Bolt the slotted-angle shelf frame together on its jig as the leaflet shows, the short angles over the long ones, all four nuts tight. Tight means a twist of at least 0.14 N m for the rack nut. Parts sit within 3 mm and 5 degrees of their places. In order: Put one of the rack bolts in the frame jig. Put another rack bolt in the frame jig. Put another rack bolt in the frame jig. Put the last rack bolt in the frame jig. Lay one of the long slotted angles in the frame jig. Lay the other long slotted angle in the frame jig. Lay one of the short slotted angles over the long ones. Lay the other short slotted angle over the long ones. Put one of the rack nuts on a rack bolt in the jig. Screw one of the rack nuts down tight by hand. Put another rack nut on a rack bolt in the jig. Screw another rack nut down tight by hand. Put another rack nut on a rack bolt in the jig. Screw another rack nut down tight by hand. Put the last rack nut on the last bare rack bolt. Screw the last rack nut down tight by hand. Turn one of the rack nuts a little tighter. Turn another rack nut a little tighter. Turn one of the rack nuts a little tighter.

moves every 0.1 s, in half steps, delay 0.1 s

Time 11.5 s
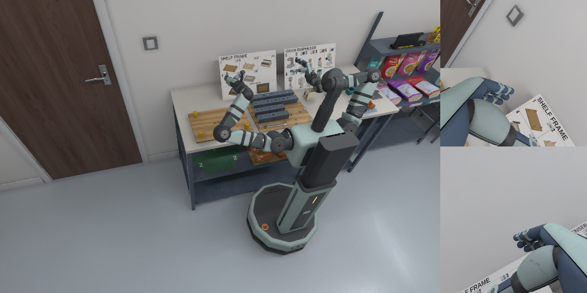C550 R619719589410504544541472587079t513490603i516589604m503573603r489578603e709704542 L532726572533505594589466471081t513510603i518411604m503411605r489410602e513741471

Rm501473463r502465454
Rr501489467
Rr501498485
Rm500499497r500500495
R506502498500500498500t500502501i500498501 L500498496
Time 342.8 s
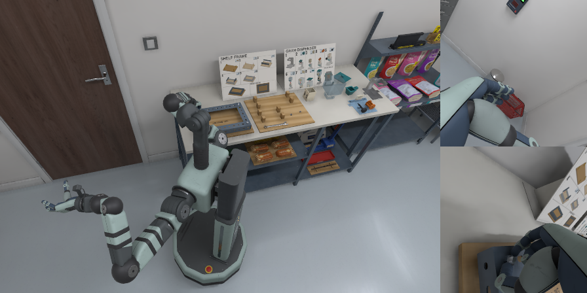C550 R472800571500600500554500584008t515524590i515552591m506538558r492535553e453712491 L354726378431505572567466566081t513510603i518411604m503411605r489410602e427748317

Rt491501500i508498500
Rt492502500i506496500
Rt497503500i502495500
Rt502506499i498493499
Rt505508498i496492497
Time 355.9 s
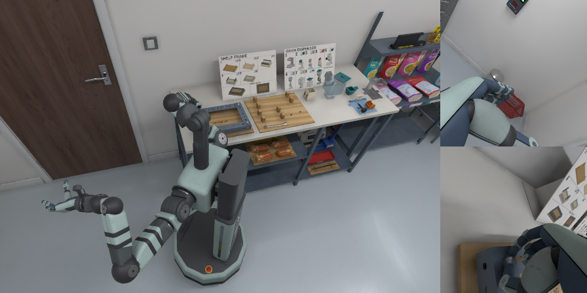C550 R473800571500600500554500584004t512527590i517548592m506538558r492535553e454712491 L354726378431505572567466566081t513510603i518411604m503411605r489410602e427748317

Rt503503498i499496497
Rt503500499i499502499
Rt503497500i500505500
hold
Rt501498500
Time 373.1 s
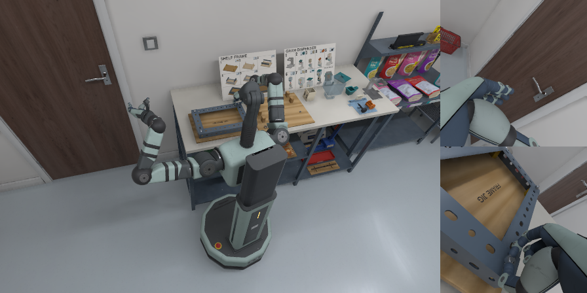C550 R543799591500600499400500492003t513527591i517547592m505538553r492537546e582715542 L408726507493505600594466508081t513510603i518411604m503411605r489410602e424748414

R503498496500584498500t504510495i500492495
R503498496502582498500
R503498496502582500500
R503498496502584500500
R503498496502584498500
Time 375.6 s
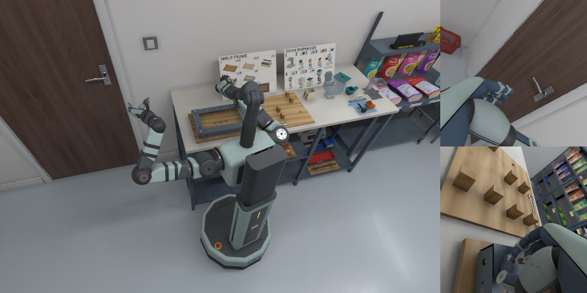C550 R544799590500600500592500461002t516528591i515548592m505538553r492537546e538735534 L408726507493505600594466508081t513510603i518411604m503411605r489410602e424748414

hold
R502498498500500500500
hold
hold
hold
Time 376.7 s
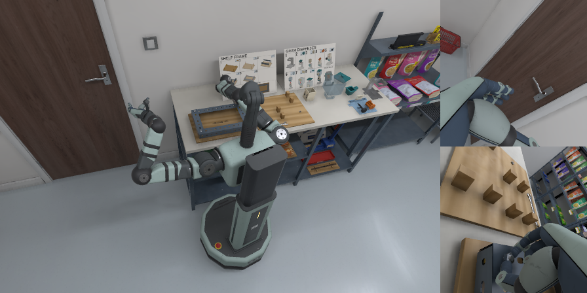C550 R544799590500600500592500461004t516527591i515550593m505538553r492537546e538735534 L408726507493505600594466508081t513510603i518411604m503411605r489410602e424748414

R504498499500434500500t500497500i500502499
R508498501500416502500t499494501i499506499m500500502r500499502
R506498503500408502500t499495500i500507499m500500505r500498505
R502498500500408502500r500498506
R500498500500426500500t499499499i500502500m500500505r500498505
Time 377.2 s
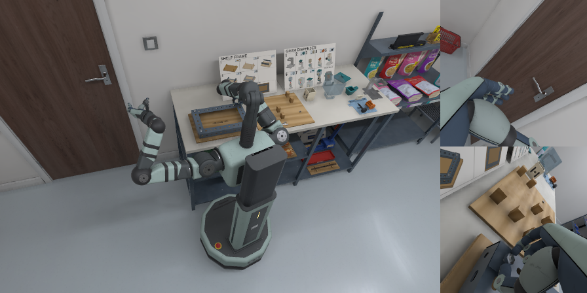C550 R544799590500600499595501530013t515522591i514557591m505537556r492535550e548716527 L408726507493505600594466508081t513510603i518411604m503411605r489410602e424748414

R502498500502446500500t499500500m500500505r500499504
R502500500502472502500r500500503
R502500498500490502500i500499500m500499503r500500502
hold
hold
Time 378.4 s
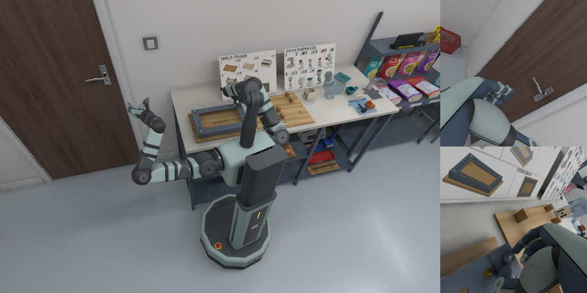C550 R545799590499600499580501560013t514522591i515557591m505536562r492534555e552711525 L408726507493505600594466508081t513510603i518411604m503411605r489410602e424748414

Rt500503500i500497500
Rt500505500i500495500
hold
Ri501495500
Rt500502500i501495500
Ri501495500
Rt500502500i499500500
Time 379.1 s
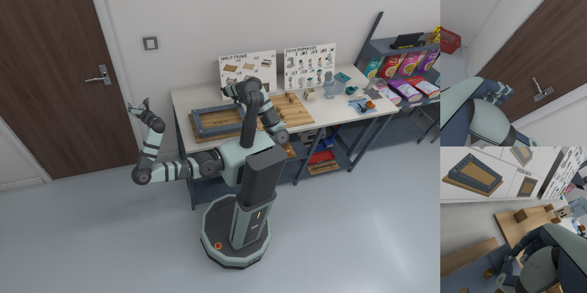C550 R545799590499600499580501560005t515527591i515551592m505536562r492534555e552711525 L408726507493505600594466508081t513510603i518411604m503411605r489410602e424748414

Rt500499500i500499500
Rt500500498i500497498
Rt500503498i501494497m500500498r500500498
Rm500500497
Ri501494498r500500497
Rm500500497
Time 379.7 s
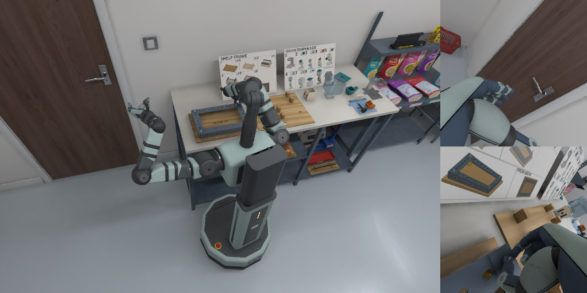C550 R545799591499600499580501560003t514528590i515549592m505536559r492534553e552711525 L408726507493505600594466508081t513510603i518411604m503411605r489410602e424748414

Rm500500497r500500498
Rt501503499r500500498
Rm500500497r500500498
hold
Rm500500498r500500498
hold
Rm500501498r500501498
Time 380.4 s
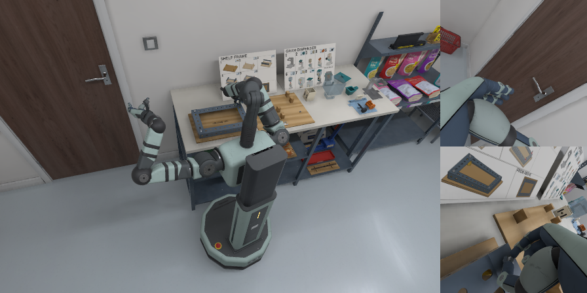C550 R545799591499600499580501560003t515527590i515549592m505536555r492534549e552711525 L408726507493505600594466508081t513510603i518411604m503411605r489410602e424748414

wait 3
Rr500501499
hold
hold
Rt500502499i500498499m500500501r500499501
Rt500498500i500504500m500500502r500499502
Rt499497500i501505500r500499503
Rt496497500i504503500m500500502
Rt493499500i507500500m500500502r500500502
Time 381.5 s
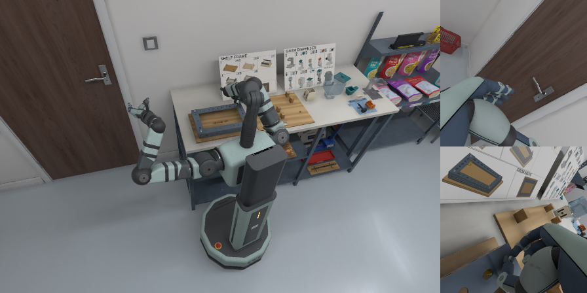C550 R544799590499600499580501560007t514526590i516553592m505537555r492534549e552711525 L408726507493505600594466508081t513510603i518411604m503411605r489410602e424748414

Rt491501500i508497500m500500502r500500502
Rt494503500i506496500m500500502
Rt498504500i501495499
Rt503507499i497493498r500500501
Rt505508498i495492497m500500501
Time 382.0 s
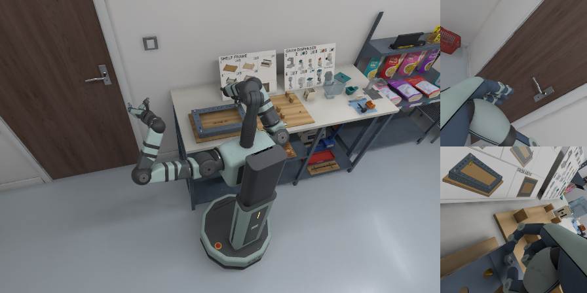C550 R544799590499600499580501560004t506527590i524550592m505537557r492534552e552711525 L408726507493505600594466508081t513510603i518411604m503411605r489410602e424748414

Rt505506499i496494498
Rt505505499
Rt506504498
Ri497494496
Rt506505497i496494496r500500501
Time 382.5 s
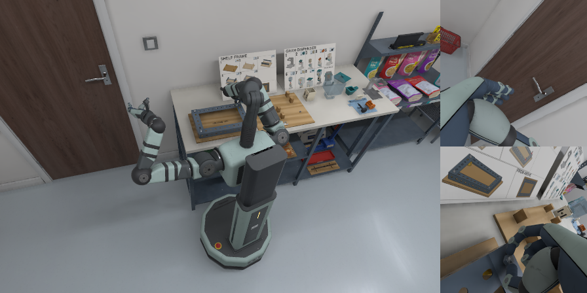C550 R545799590499600499580501560001t509530591i521549593m505537558r492534552e552711525 L408726507493505600594466508081t513510603i518411604m503411605r489410602e424748414

Rt506505497
Ri496494497
Rt504506497m500500501
Rt503506497
Rt502498499i500500499
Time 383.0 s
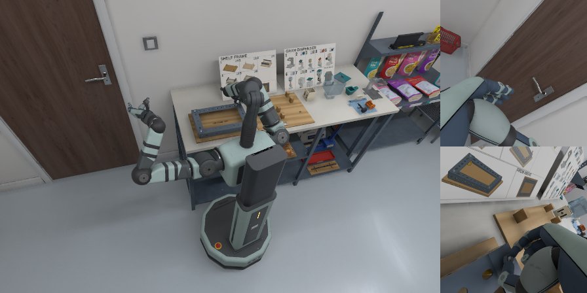C550 R545799590499600499580501560003t514528590i515550593m505537558r492534553e552711525 L408726507493505600594466508081t513510603i518411604m503411605r489410602e424748414

Rt502497499i500504499
Rt501496499
Rt498497500i502503499
Rt493499500i506501500
Rt490501501i509498500
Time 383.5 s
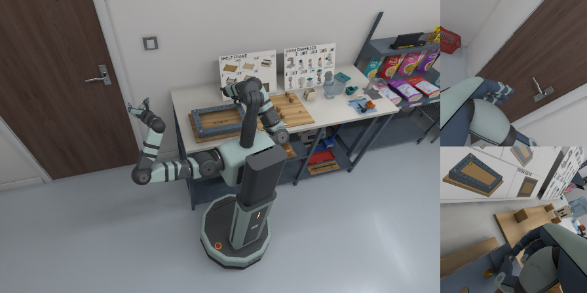C550 R544799590499600499580501560008t515525589i516553592m505537559r492534553e552711525 L408726507493505600594466508081t513510603i518411604m503411605r489410602e424748414

Rt490502500i508497500
Rt495504500i503495500
Rt501506499i498493499
Rt505508499i495491498
Rt506506499
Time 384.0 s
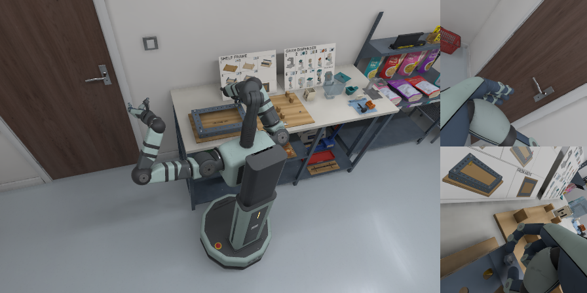C550 R545799590499600499580501560002t506528589i524549592m505537559r492534553e552711525 L408726507493505600594466508081t513510603i518411604m503411605r489410602e424748414

R502500498
Rt506504498
Ri496495496
Rt506505497
Rt506505497i496495496
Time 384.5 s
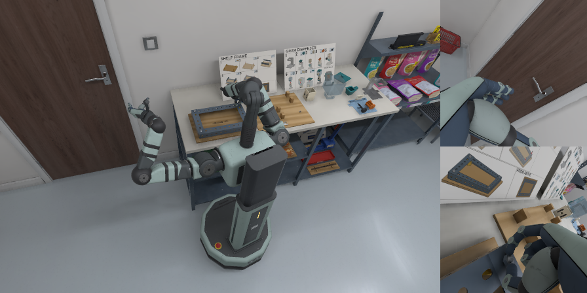C550 R545799590499600500580501560002t510529590i521549593m505537559r492534553e552711525 L408726507493505600594466508081t513510603i518411604m503411605r489410602e424748414

Ri497494496
Rt505505498i497494497
hold
Rt502499500i499499499
Rt502497500i500502500
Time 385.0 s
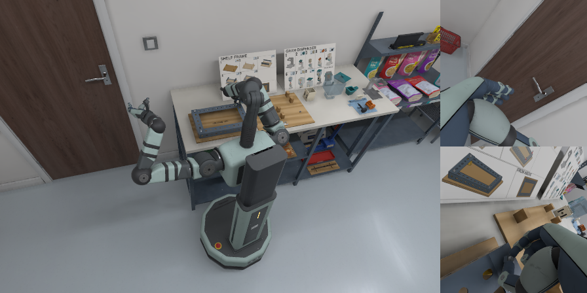C550 R545799590499600499580501560003t515528590i515550593m505537559r492534553e552711525 L408726507493505600594466508081t513510603i518411604m503411605r489410602e424748414

Rt501496500i499504500
Rt499497500i500503499
Rt495498500i504502499
Rt491500500i508499500
Rt490502500i509497500
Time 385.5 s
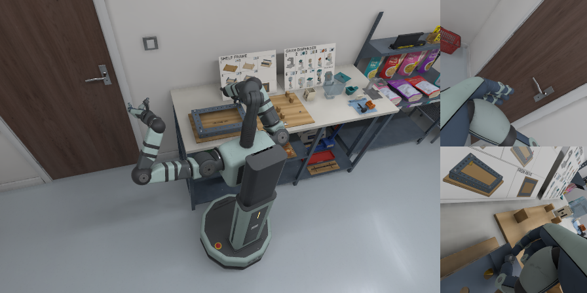C550 R544799590499600499580501560008t514525590i516553592m505537559r492534553e552711525 L408726507493505600594466508081t513510603i518411604m503411605r489410602e424748414

Rt493503500i506496500
Rt499505500i501494499
Rt504507499i497492498
Rt506508498i495492497
Rt505505499
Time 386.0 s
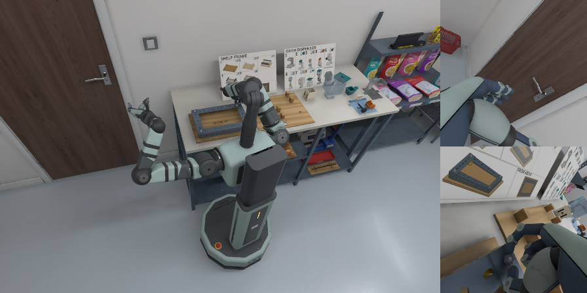C550 R544799590499600499580501560000t507529590i523547592m505537559r492534553e552711525 L408726507493505600594466508081t513510603i518411604m503411605r489410602e424748414

Rt505504498
Rt505504498i496495497
Rt506504497
Rt506505497i496495497
Rt506505497i497494497
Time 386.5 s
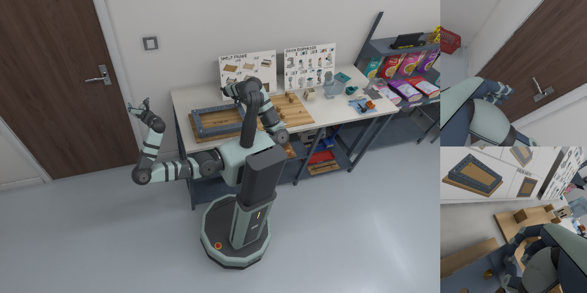C550 R545799591499600499580501560002t510529591i520549593m505537559r492534553e552711525 L408726507493505600594466508081t513510603i518411604m503411605r489410602e424748414

Ri497494497
Rt504506497
hold
Rt501498500i499501499
Rt501497499i499504499
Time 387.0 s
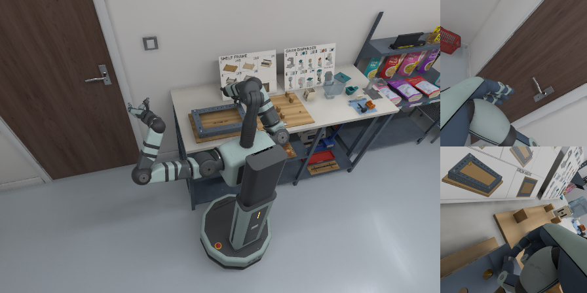C550 R545799590499600499580501560003t515528590i515549593m505537559r492534553e552711525 L408726507493505600594466508081t513510603i518411604m503411605r489410602e424748414

Rt501496500
R502500498t497497500i502503500
Rt493499500i507500500
Rt490501500i510498500
Rt492503500i508496500
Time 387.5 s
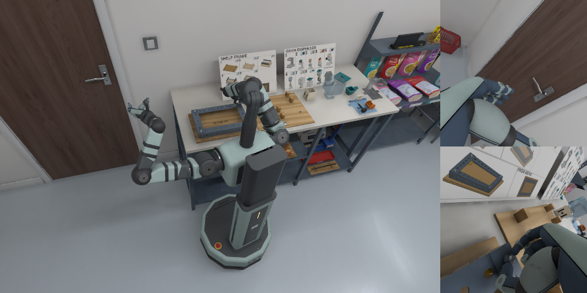C550 R544799590499600499580501560008t513525590i517554592m505537559r492534553e552711525 L408726507493505600594466508081t513510603i518411604m503411605r489410602e424748414

Rt496504500i502495499
Rt502507499i498493498
Rt505508498i495492497
Rt506506499
hold
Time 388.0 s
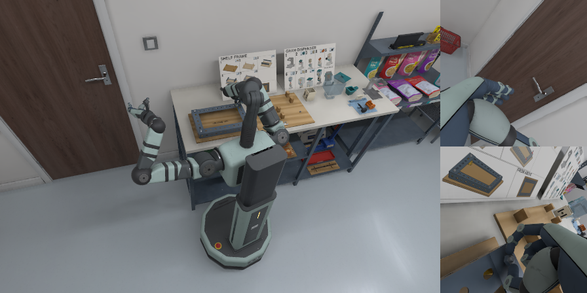C550 R545799590499600499580501560000t507530589i523548592m505537559r492534553e552711525 L408726507493505600594466508081t513510603i518411604m503411605r489410602e424748414

Rt505504498i496494497
Rt505504498i496494497
Rt506504497
Ri497494496
Rt505505497i497494497
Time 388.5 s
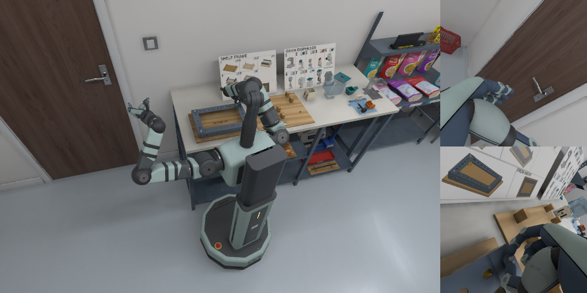C550 R545799590499600499580501560002t511529590i519549593m505537559r492534553e552711525 L408726507493505600594466508081t513510603i518411604m503411605r489410602e424748414

Rt504505497
Rt504505498
Rt502499500i499500499
Rt502497500i499503499
Rt501496499i499504499
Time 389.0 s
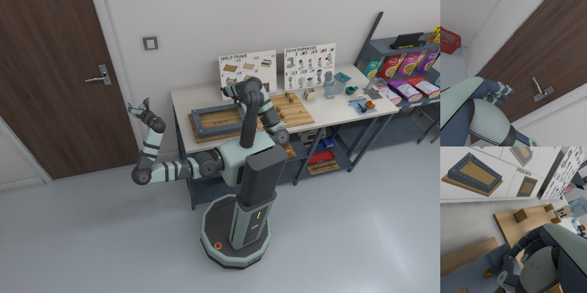C550 R545799590499600499580501560003t515528590i515550593m505537559r492534553e552711525 L408726507493505600594466508081t513510603i518411604m503411605r489410602e424748414

Rt498497500i501503500
Rt494499500i505501500
Rt490501500i508498500
Rt490502500i508497500
Rt495503500i505496500
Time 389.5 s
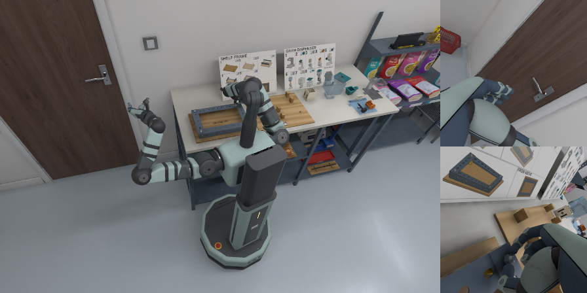C550 R544799590499600499580501560007t511525590i519553592m505537559r492534553e552711525 L408726507493505600594466508081t513510603i518411604m503411605r489410602e424748414

Rt500505500i500494499
Rt504508499i496492498
Rt505508498i495492497
Rt505504499i496494498
Rt506504498
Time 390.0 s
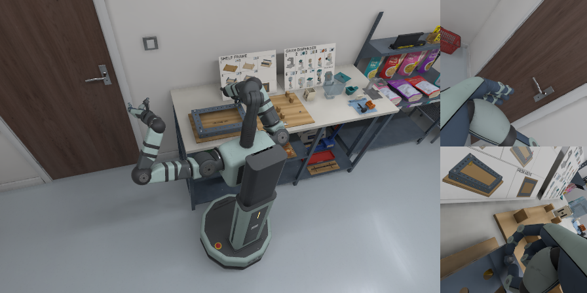C550 R544799591499600500580501560000t507530590i522548593m505537559r492534553e552711525 L408726507493505600594466508081t513510603i518411604m503411605r489410602e424748414

Ri496494497
Rt506504497i496494496
Ri496494496
Rt505505497i497494496
Rt505506497
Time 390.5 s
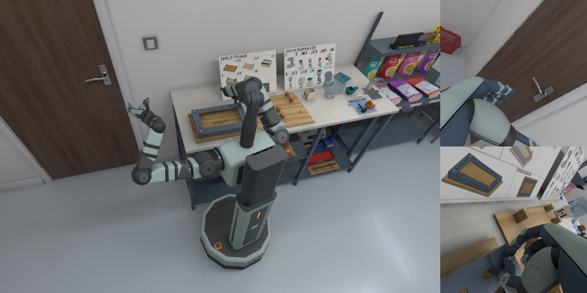C550 R545799591500600499580501560002t512529590i518549593m505537559r492534553e552711525 L408726507493505600594466508081t513510603i518411604m503411605r489410602e424748414

hold
hold
Rt501498500i499502499
Rt501496500i499504499
Rt500496500
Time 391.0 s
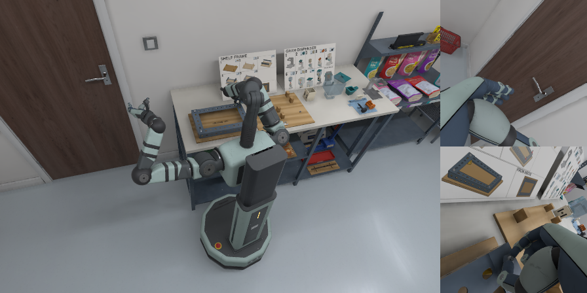C550 R545799590499600499580501560003t515528590i515551592m505537559r492534553e552711525 L408726507493505600594466508081t513510603i518411604m503411605r489410602e424748414

Rt496497500i503502500
Rt492500500i507500500
Rt490502500i509497500
Rt493503500i507496500
Rt498504499i502494499
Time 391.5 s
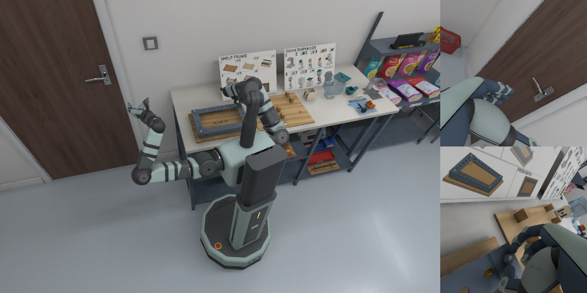C550 R544799590499600499580501560006t507526590i522552592m505537559r492534553e552711525 L408726507493505600594466508081t513510603i518411604m503411605r489410602e424748414

Rt503507499i498493498
Rt505508498i495492497
Rt505505499i496494498
R502500498
Rt505504498i496494497
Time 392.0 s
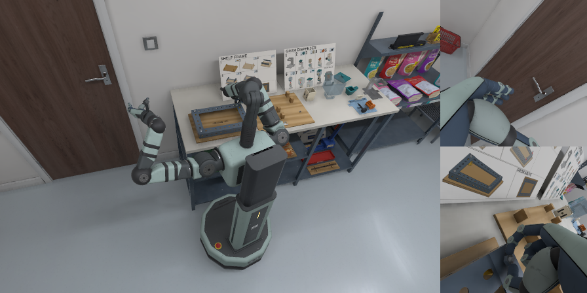C550 R544799591499600500580501560000t507530590i522548592m505537559r492534553e552711525 L408726507493505600594466508081t513510603i518411604m503411605r489410602e424748414

R502502498t506504498
Ri496495496
Rt506505497i497494496
Ri497494496
Rt505506497i498494497
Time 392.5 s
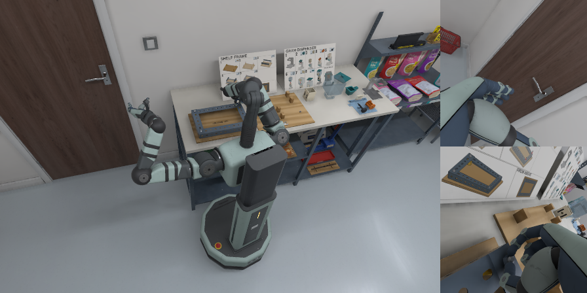C550 R545799590499600499580501560002t512529590i518549593m505537559r492534553e552711525 L408726507493505600594466508081t513510603i518411604m503411605r489410602e424748414

hold
Rt502498500i499500499
Rt501497500i499503500
Rt501496500i499504500
Rt498497500i502503500
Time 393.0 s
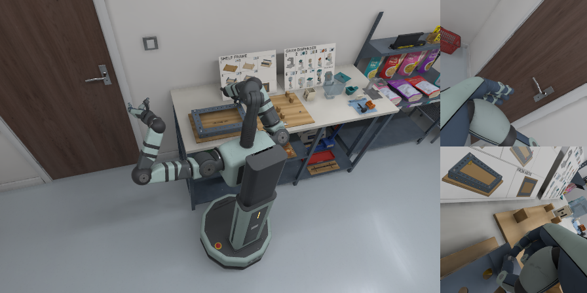C550 R545799590499600499580501560004t516527590i515551592m505537559r492534553e552711525 L408726507493505600594466508081t513510603i518411604m503411605r489410602e424748414

Rt494499500i506501499
Rt490501500i509498499
Rt490502500i508497500
Rt495503500i504495500
Rt501506499i498493499
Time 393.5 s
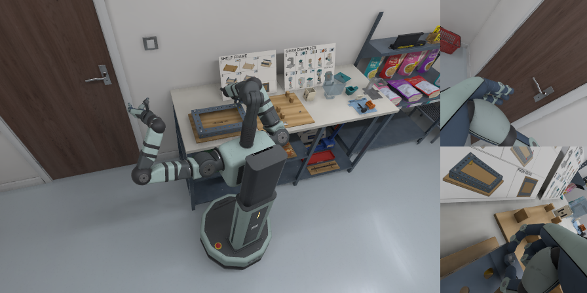C550 R544799590499600499580501560006t506526590i524551592m505537559r492534553e552711525 L408726507493505600594466508081t513510603i518411604m503411605r489410602e424748414

Rt505508499i495492498
Rt506507499i495493498
hold
Rt505504498i497494497
Rt505504497
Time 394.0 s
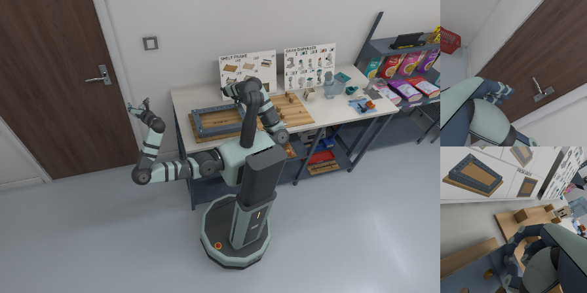C550 R544799591499600500580501560000t508530591i522548593m505537559r492534553e552711525 L408726507493505600594466508081t513510603i518411604m503411605r489410602e424748414

Rt505504497i496494496
Rt506505497
Rt506505497i496494496
hold
Rt504506497
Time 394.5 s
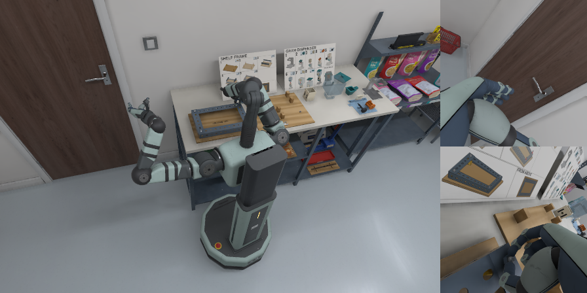C550 R545799591500600499580501560002t513529590i518549593m505537559r492534553e552711525 L408726507493505600594466508081t513510603i518411604m503411605r489410602e424748414

Rt502499500i499500499
Rt501498500i499502499
Rt501496500i499504499
Rt499497500i500503499
Rt495498500i504502500
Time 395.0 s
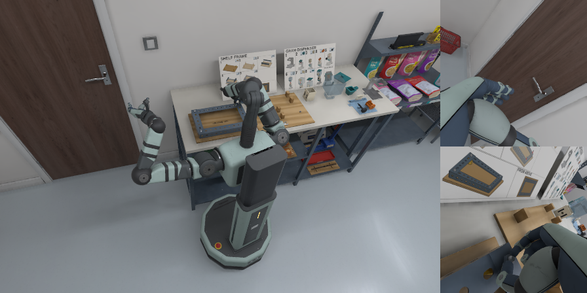C550 R544799590499600499580501560005t516527590i515552592m505537559r492534553e552711525 L408726507493505600594466508081t513510603i518411604m503411605r489410602e424748414

Rt492500500i508499500
Rt490502500i509497500
Rt494503500i506496500
Rt499505499i501494499
Rt503507499i496492498
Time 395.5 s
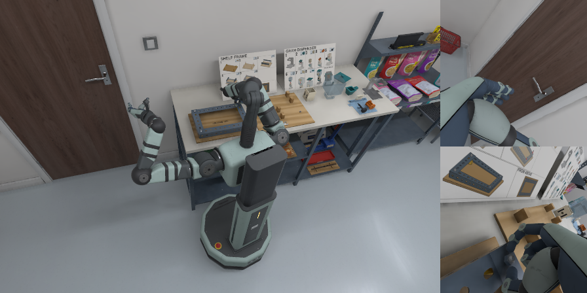C550 R544799590499600499580501560005t506527590i524551592m505537559r492534553e552711525 L408726507493505600594466508081t513510603i518411604m503411605r489410602e424748414

Rt505508498i495492497
Rt505505499i496494498
hold
Rt505504498i496495497
Rt506504498
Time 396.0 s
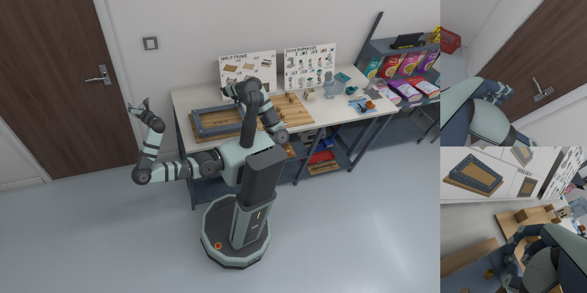C550 R544799591499600500580501560000t509530590i522548593m505537559r492534553e552711525 L408726507493505600594466508081t513510603i518411604m503411605r489410602e424748414

Ri496494496
Rt505505497i496494496
Rt505505497
Rt504506497
Ri500493497
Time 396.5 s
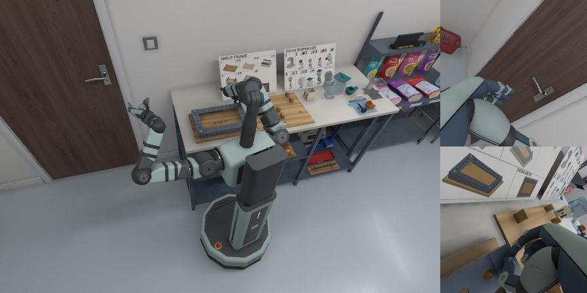C550 R545799591499600499580501560002t514529590i516550593m505537559r492534553e552711525 L408726507493505600594466508081t513510603i518411604m503411605r489410602e424748414

Rt501498500i500501499
Rt501497500i500504500
Rt500496500i500504499
Rt496497500i502503500
Rt492499500i506500500
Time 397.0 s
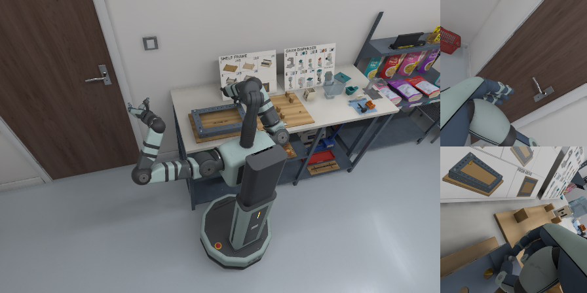C550 R545799590499600499580501560006t516526590i515553592m505537559r492534553e552711525 L408726507493505600594466508081t513510603i518411604m503411605r489410602e424748414

Rt490501500i509497500
Rt492503500i507496500
Rt497504500i503495499
Rt502507499i498493498
Rt505508498i495492497
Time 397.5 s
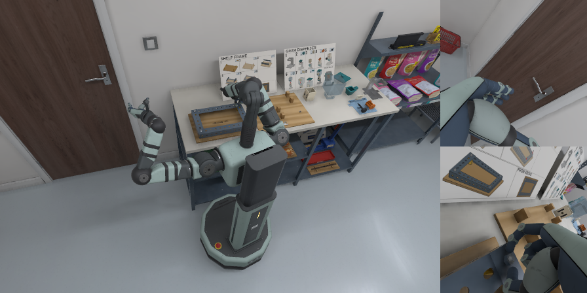C550 R544799590499600499580501560003t506528590i524549592m505537559r492534553e552711525 L408726507493505600594466508081t513510603i518411604m503411605r489410602e424748414

Rt506506499
hold
hold
R502502498t505504498i496494497
Rt505504497
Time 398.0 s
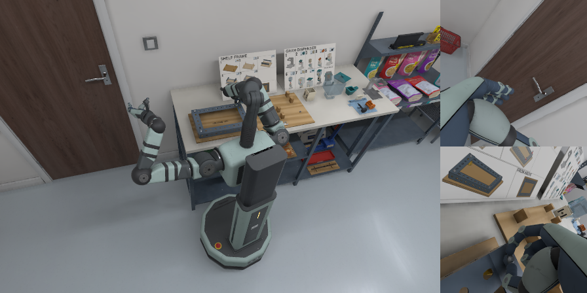C550 R545799590499600499580501560001t509530591i522548593m505537559r492534553e552711525 L408726507493505600594466508081t513510603i518411604m503411605r489410602e424748414

Rt506505497
Rt505505497i497494497
Rt505505497
hold
Rt501499500i499500499
